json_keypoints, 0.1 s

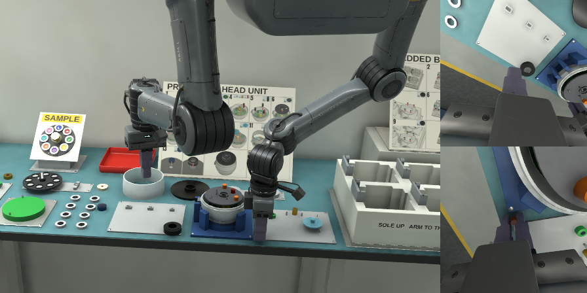R 137 4 18, 0 0 -100, 95 -33 0, 11. L 276 271 156, 0 0 -100, 6 -100 0, 0. Base. Camera -968 487 780, 87 -29 -40, -30 -95 4
{"right": {"points": [136.6, 4.3, 138.0, 122.2, 9.1, 18.0, 151.3, -0.9, 18.0]}, "left": {"points": [276.5, 271.5, 276.5, 277.1, 261.0, 156.5, 275.8, 281.0, 156.5]}, "base": [0.0, 0.0, 0.000]}

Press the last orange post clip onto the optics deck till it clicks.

{"right": {"points": [136.5, 4.4, 138.0, 126.9, 7.5, 18.0, 146.3, 0.8, 18.1]}, "left": {"points": [276.7, 271.2, 276.2, 277.3, 260.6, 156.3, 276.0, 280.8, 156.2]}}
